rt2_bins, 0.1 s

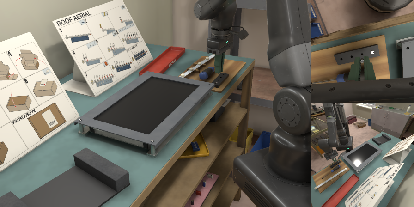R 512 -25 62, 0 0 -100, -52 86 0, 7. Base. Camera -507 599 549, 83 -30 -47, -36 -93 -4

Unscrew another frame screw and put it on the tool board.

0 128 128 126 128 128 127 255 128 128 128
